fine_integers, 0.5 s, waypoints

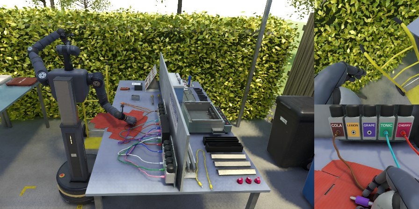R 42 -538 17, 60 -15 -79, -20 -98 3, 11, tips 17 29 125, 16 65 126, 6 43 74, -10 40 66, -22 39 60. L 531 144 588, 0 0 -100, -100 0 0, 96, tips 15 12 123, 21 -106 124, 4 -106 125, -13 -107 122, -28 -104 102. Base. Camera -1681 -630 1081, 89 -7 -45, -6 -100 4
4202,-53783,1721,28708,-2769,9831,1064,1716,2855,12486,1578,6532,12576,597,4306,7425,-1009,4048,6583,-2162,3937,5968,53099,14412,58818,22201,-22202,4,9600,1506,1201,12308,2108,-10566,12423,400,-10620,12530,-1252,-10690,12154,-2812,-10437,10222,0,0,0

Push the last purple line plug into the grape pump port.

3645,-53686,1406,28765,-2827,9796,931,1312,3008,12412,1397,6422,12475,572,4324,7366,-1010,4021,6510,-2138,3948,5971,53000,14278,58868,22208,-22209,2,9600,1506,1200,12308,2108,-10565,12424,400,-10618,12530,-1252,-10690,12154,-2812,-10437,10222,3,0,-4
